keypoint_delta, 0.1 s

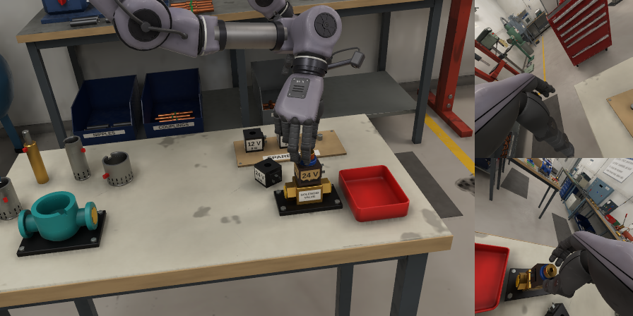R 94 468 746, 0 100 0, -42 0 -91, 36, tips 14 21 125, 23 72 125, 5 72 125, -11 40 66, -27 38 59. L 140 454 1118, 0 100 0, -95 0 -30, 96, tips 15 12 123, 26 -105 124, 5 -106 125, -16 -106 122, -40 -102 103. Camera 589, -4 54 84, 100 8 0

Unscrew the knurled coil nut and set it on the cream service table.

R500500500498500495501499504t500500499i500500500m500499500r500500500l500500500 L499501500500499500499500500
